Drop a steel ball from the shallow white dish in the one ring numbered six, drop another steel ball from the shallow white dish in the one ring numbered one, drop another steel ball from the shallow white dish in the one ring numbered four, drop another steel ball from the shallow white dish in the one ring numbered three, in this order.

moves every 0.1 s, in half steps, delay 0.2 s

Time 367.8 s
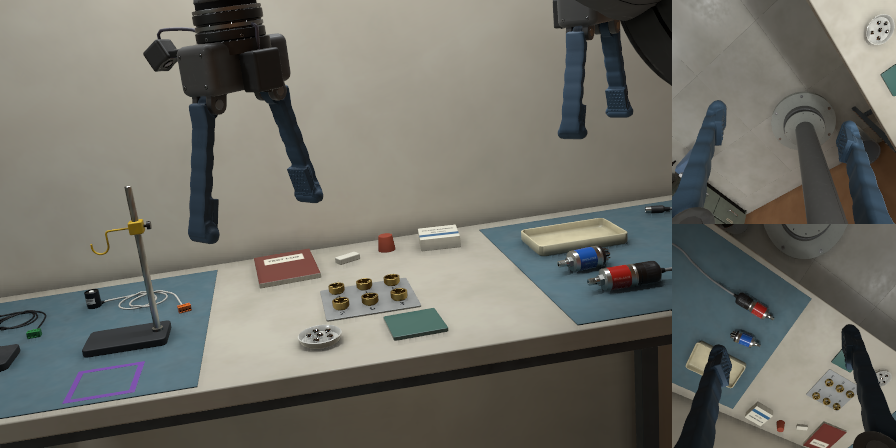C516 R578548487500600500433500426124e652490523 L476549427500600500567500575124e482454349

hold
R494500500499506502500
R486502498498514506500
R469506497495528512500
R450510496491544519500
R430516495486558525500
R412522495482566527500
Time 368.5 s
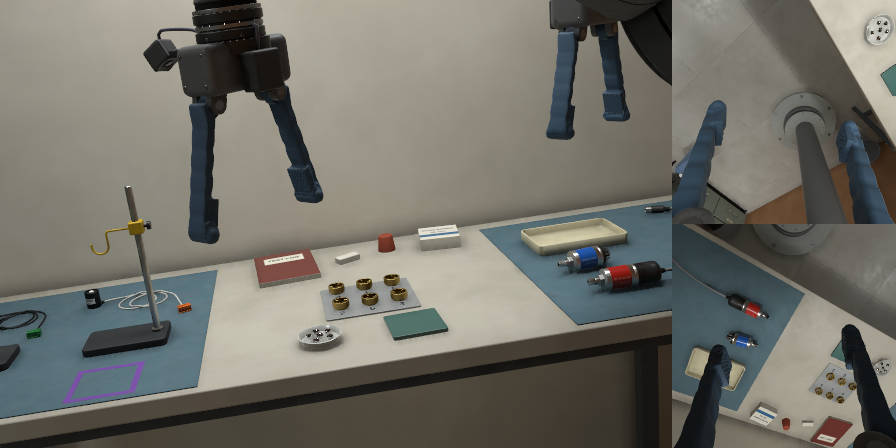C516 R574549487495600498425495434124e652492524 L476549427500600500567500575124e482454349

R392530493476568527500
R375540495474570527460
R361552496469570526460e440604487
R352560496468568525460e435612478
R348566495465566525500
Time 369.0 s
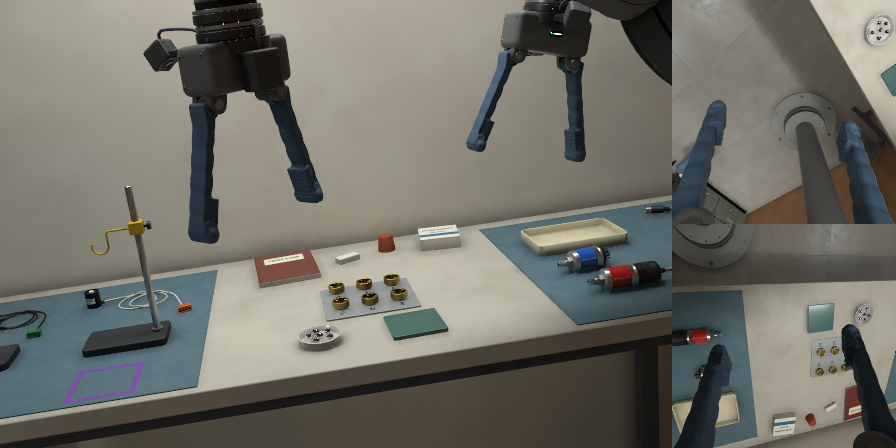C516 R551555486473596491406472482124e645507524 L476549427500600500567500575124e482454349

R347570497462566525460
R348574498458564524500
R348578501455562522500
R352580499452560522500
R360580500450560520500e442616415
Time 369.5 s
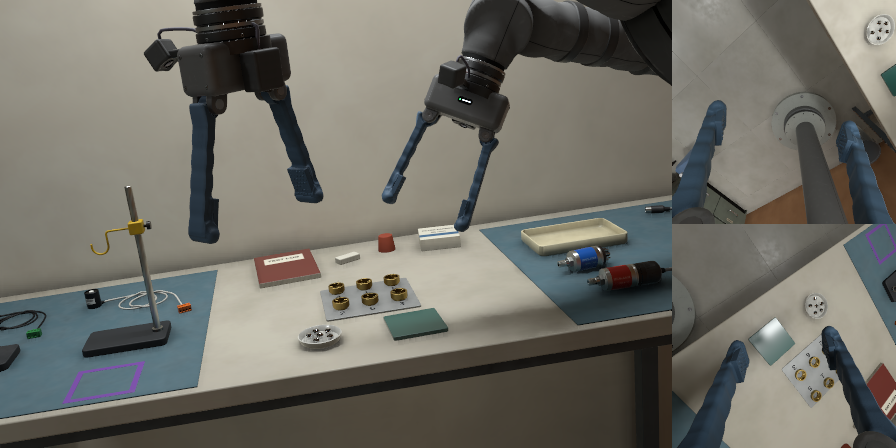C516 R517570485451585482417461540084e630531517 L476549427500600500567500575124e482454349

R374576502448558521500e450610409
R390568502445556518500e455598408
R410558503446550517500
R428546504450544515500
R448536505460534513500
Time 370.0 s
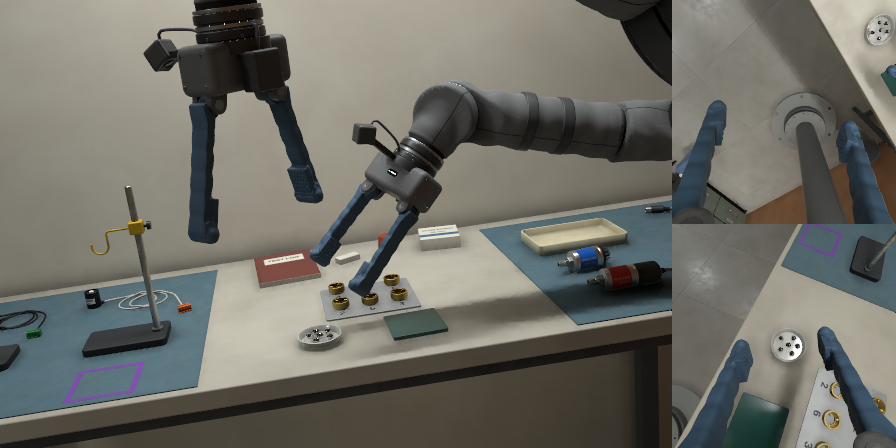C516 R488587485432569476450479584075e616555499 L476549427500600500567500575124e482454349

R465524504471524509500
R479514503483514507500
hold
R497502500499502502500
hold
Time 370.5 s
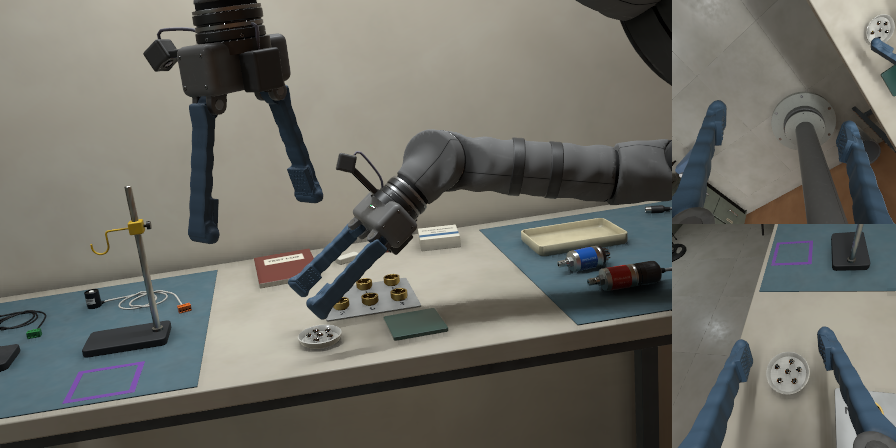C516 R478593486422557475469500595075e611564487 L476549427500600500567500575124e482454349

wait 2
R500500500500500500460
R502504501498500499460
R502510501494500498460
R504518501490500496500
R506524500487500497460
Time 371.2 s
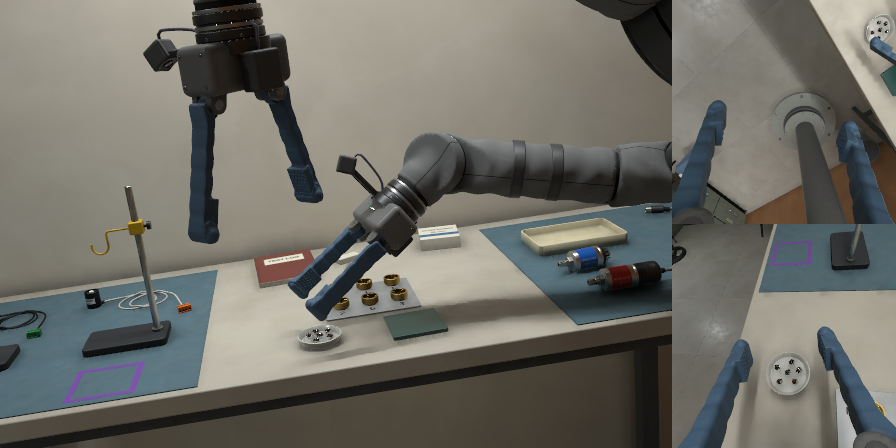C516 R478594486422557474469501595075e611565486 L476549427500600500567500575124e482454349

R506528500485500495464
R506528500485500495500
R503522500488500495500
R503516500491500498500
R502512501
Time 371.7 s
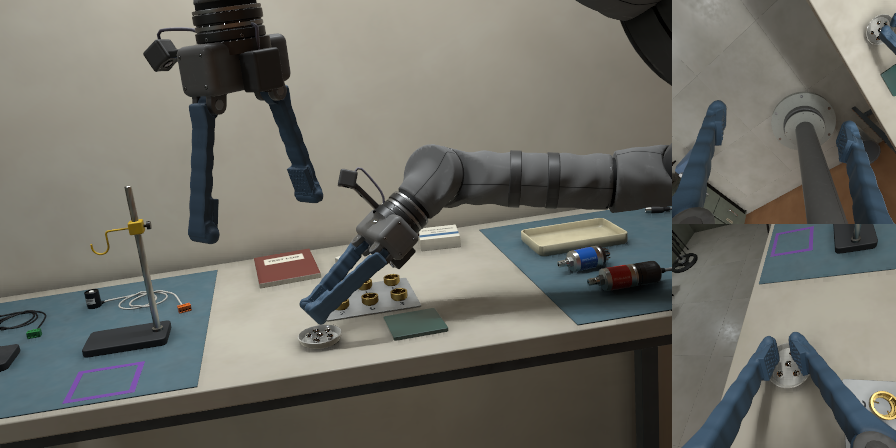C516 R479599486424557469470512595013e610565485 L476549427500600500567500575124e482454349

R502514501498500499500
R500514500
R498512499
R494506498
R490504496
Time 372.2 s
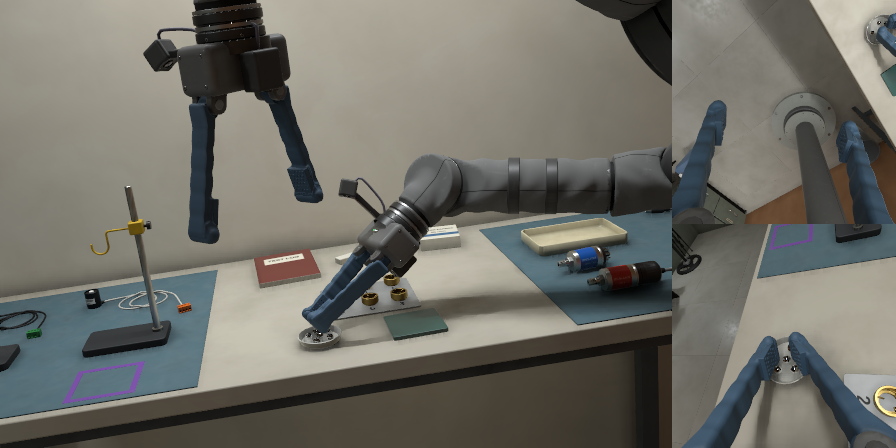C516 R479602486424557467470515594013e609565484 L476549427500600500567500575124e482454349

R485504493
R485504493
R488496495
R496490499
R502488501504500501500
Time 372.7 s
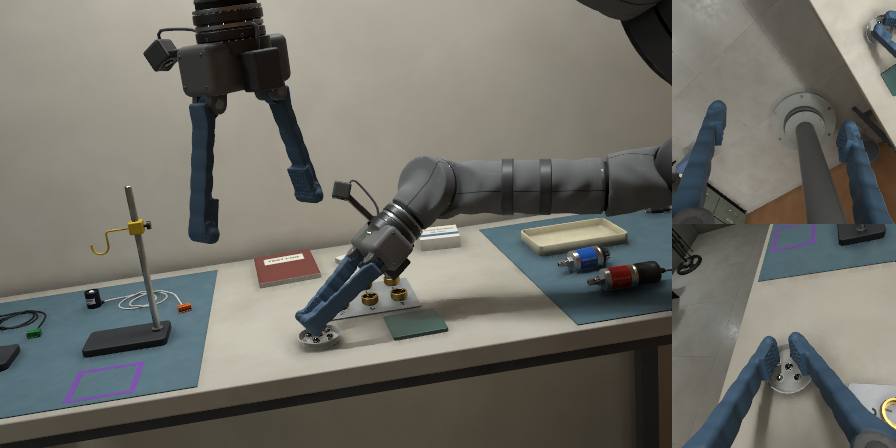C516 R477602485424556467469514594013e607564483 L476549427500600500567500575124e482454349

R506492502510500504500
R511498502520500507500
R516500503526500510500
R517500502531500511500e537530497
R517500502529500509500
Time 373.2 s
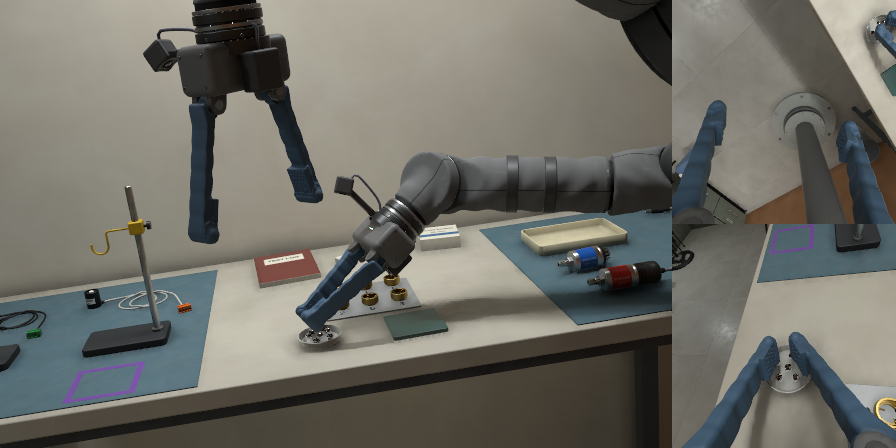C516 R477601485423557470470508595013e609565484 L476549427500600500567500575124e482454349

R513500501523500507500
R509500502516500506500
R504504501
R502510501
R500512500
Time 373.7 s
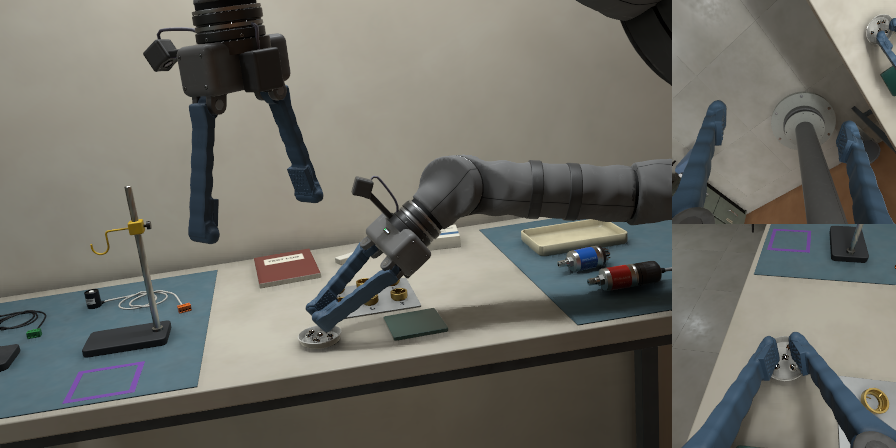C516 R481601486420557482470486594013e615570484 L476549427500600500567500575124e482454349

R500512500
R503506505
R506506511
R510504516
R511504515
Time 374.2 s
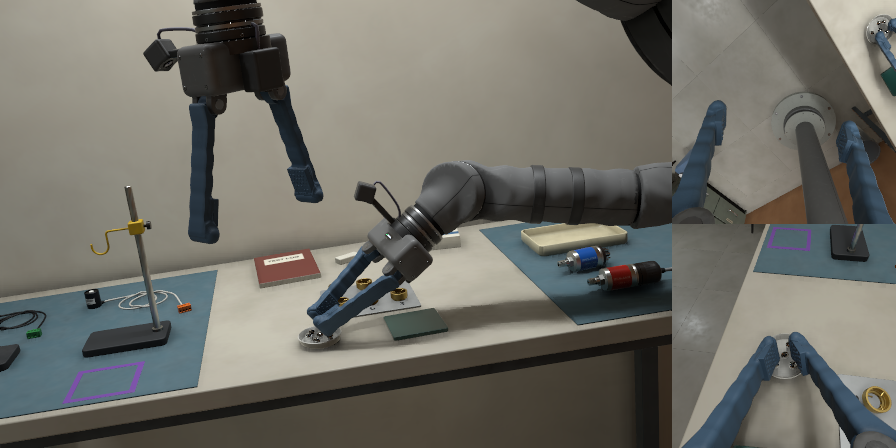C516 R481602486419556482470486594013e616571483 L476549427500600500567500575124e482454349

R509496511
R503490503498500499500
R491490489485500495500
R482498481474500490500
R483508483475500492500
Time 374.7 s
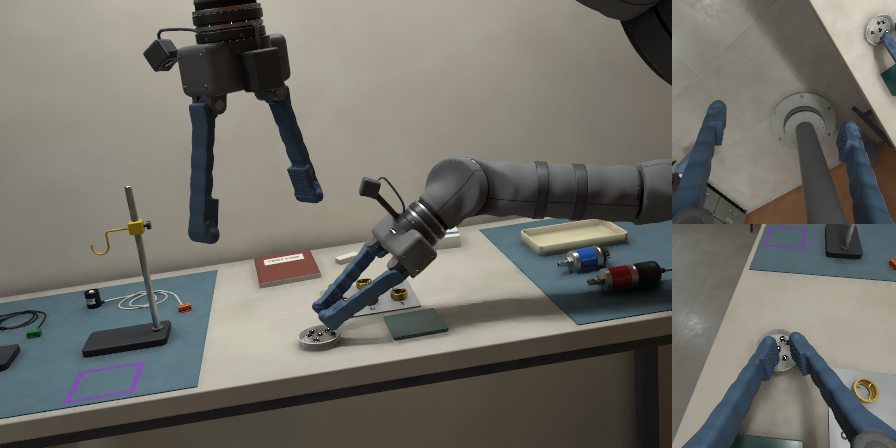C516 R483601488419556482470487594013e618570485 L476549427500600500567500575124e482454349

R491512492
R498516496
R500514500
R498510499
R496506499
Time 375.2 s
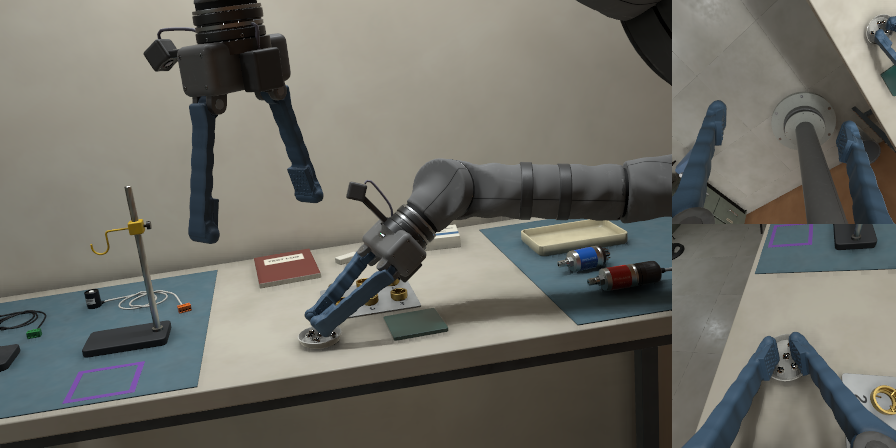C516 R480603486422557475469500595013e613568484 L476549427500600500567500575124e482454349

R494502498
R493502499
R496504499
R498508499
R500508500
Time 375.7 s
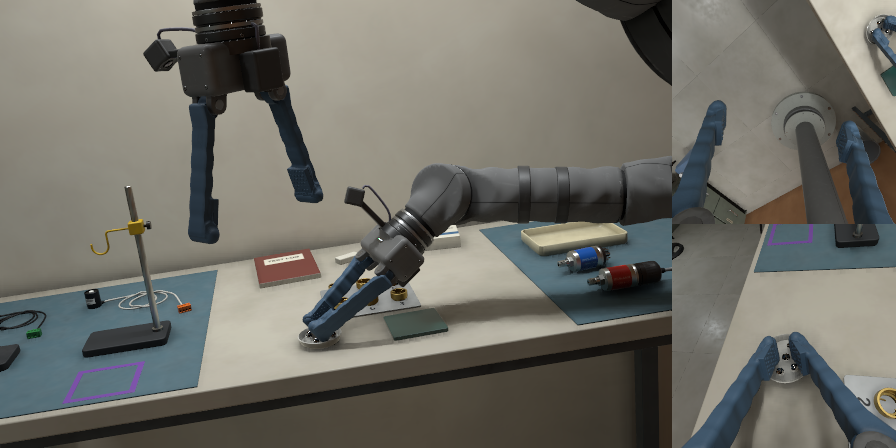C516 R479605485422557475469500595013e612568483 L476549427500600500567500575124e482454349

hold
hold
R500506500500500500494
hold
hold
hold
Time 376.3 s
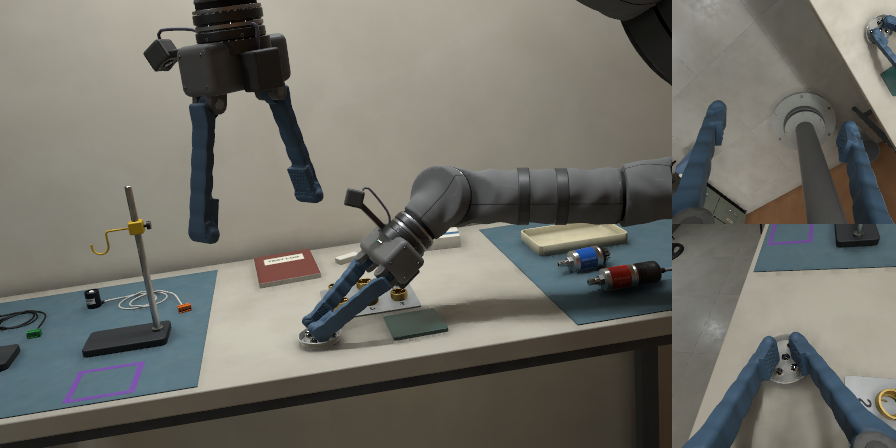C516 R479605485422557475469500595013e612568483 L476549427500600500567500575124e482454349

R500502500
R500490500
R502476501
R508464512
R517464526
R530472548
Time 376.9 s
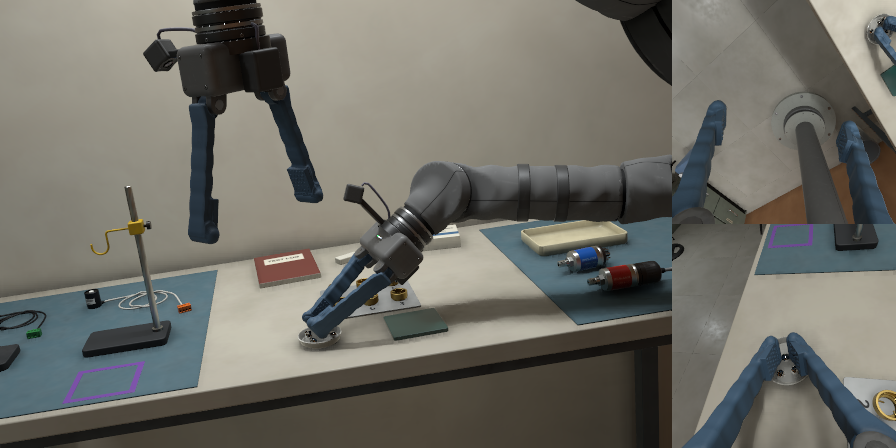C516 R479603485422557475469500595008e612568484 L476549427500600500567500575124e482454349

R544478565e532492533
R555488580e539494534
R558496585
R555504583
R549510575
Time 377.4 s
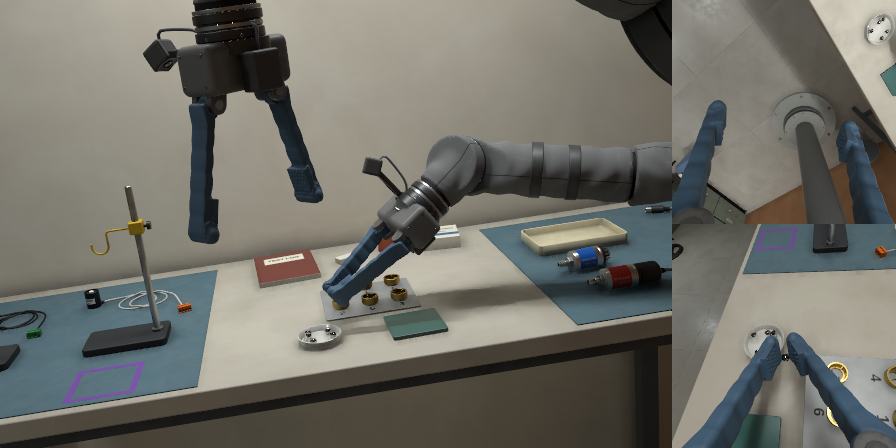C516 R488597498422557475469500595008e618566490 L476549427500600500567500575124e482454349

R536520556
R524524537
R511520518
R505510507
hold
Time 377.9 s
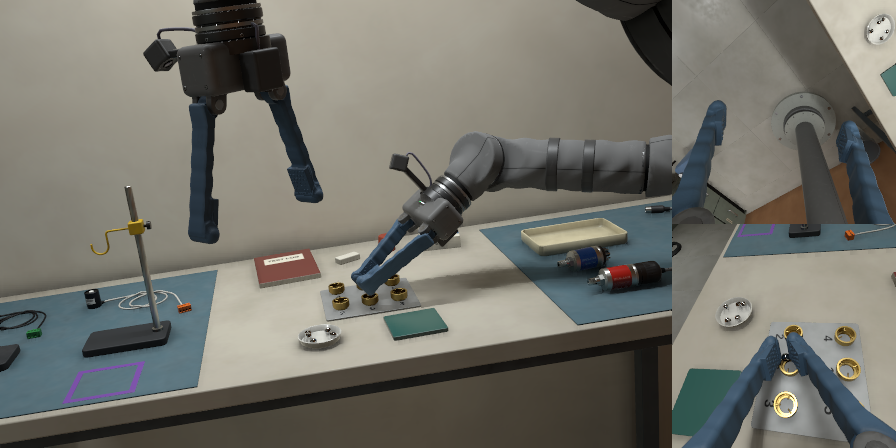C516 R497601512422557475469500595008e625565495 L476549427500600500567500575124e482454349

hold
hold
R500500500501500498505
hold
R500500500
hold
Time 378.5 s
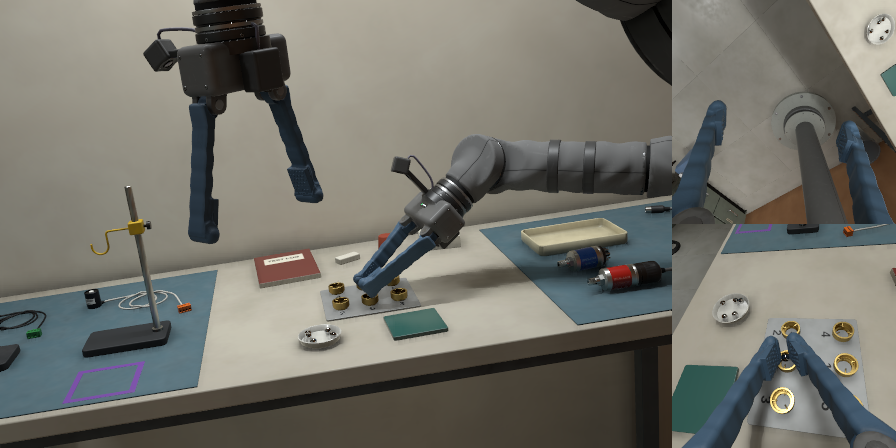C516 R497601512422557475469500595008e625565495 L476549427500600500567500575124e482454349

R495494493
R483482483499504502500
R465476464499508502500
R446478443500512500500e470512471
R432486425500516500500
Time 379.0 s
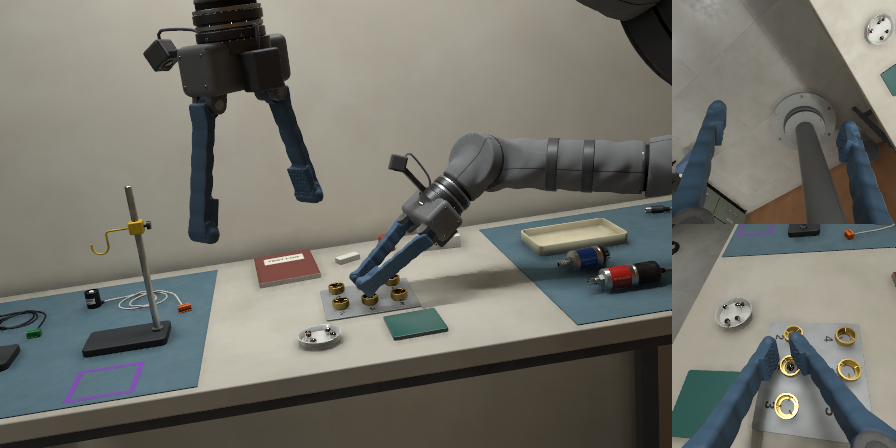C516 R496600511422557475470500595013e625565495 L476549427500600500567500575124e482454349

R420492415500520500500
R420496415500520500500
R425496419500518500500
R440496435500516500500
R458498453500512500500
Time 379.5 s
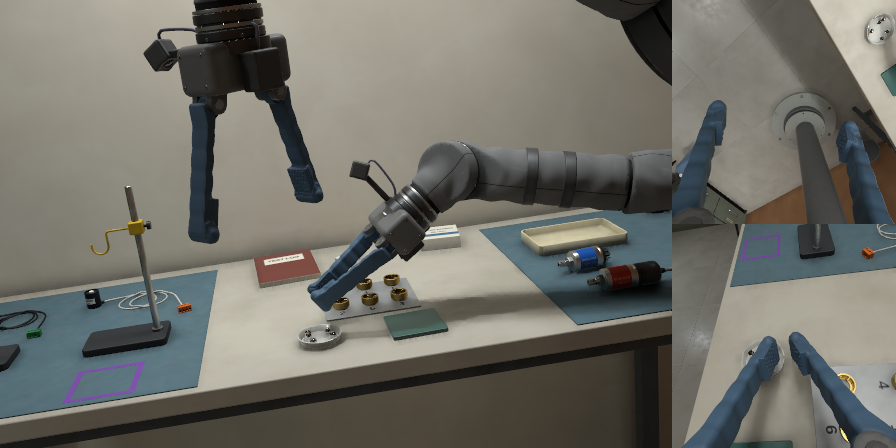C516 R479597493419557486483500599013e615567486 L476549427500600500567500575124e482454349

R475498473
hold
hold
hold
R507502501497500500500
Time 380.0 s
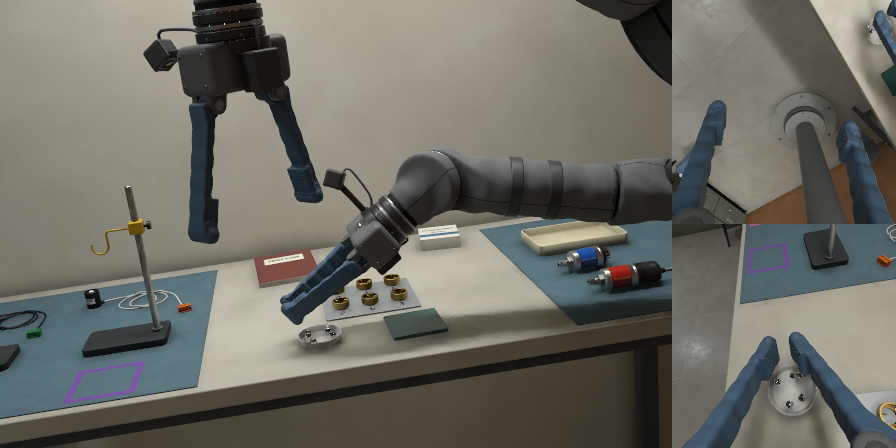C516 R472597485418557491490500599013e608568479 L476549427500600500567500575124e482454349

R514506502494500500500
R527510505490500499500
R537514506486500498500
R542514507484500497500e536520505
R540516506484500497500
R531512503487500499500
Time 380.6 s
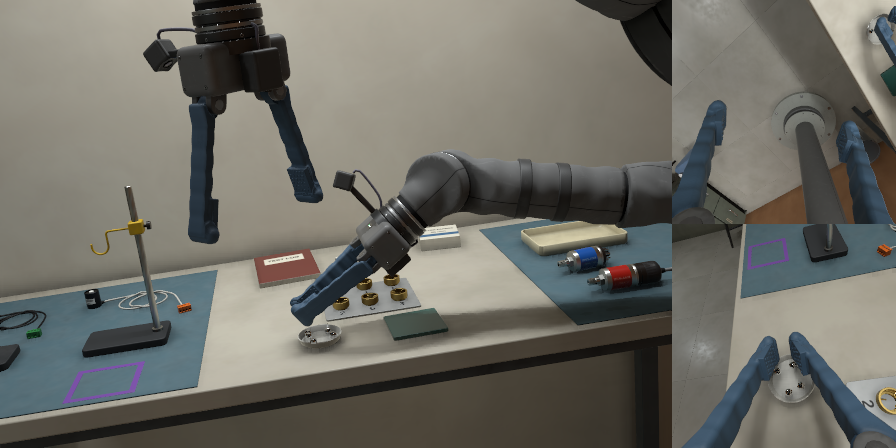C516 R475598486419557489490504599013e611570480 L476549427500600500567500575124e482454349

R521508503492500501500
R511510502
R504510501
R500514500
R498512499
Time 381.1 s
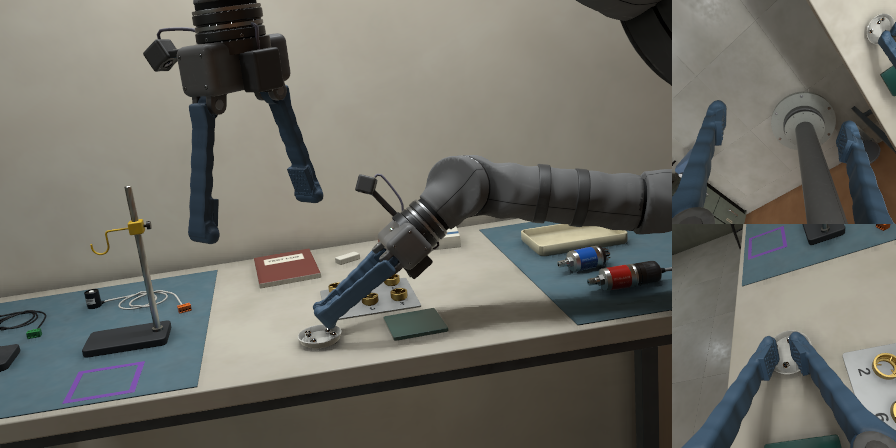C516 R483601487419556484490514598013e617573481 L476549427500600500567500575124e482454349

R495508493
R492504488
R489504482
R487504481
R489506482
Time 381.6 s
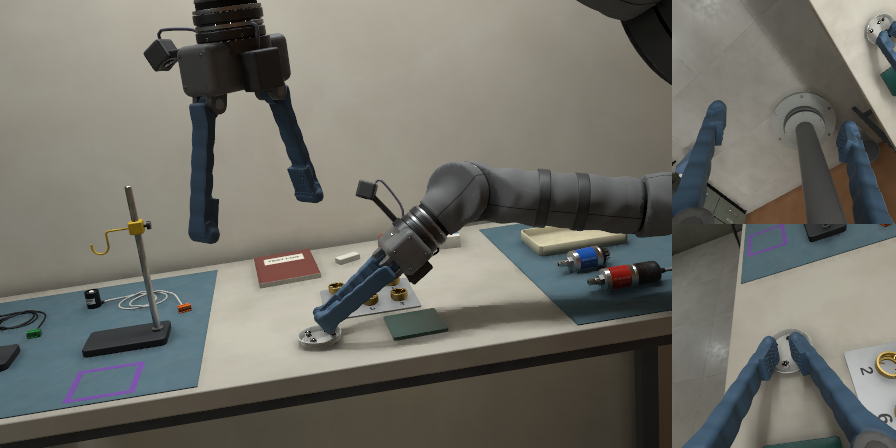C516 R482602486419556484490514598013e617574480 L476549427500600500567500575124e482454349

R490504484
R494496489
R497488497501500498500
R500488516516500500500
R501498530529500504500
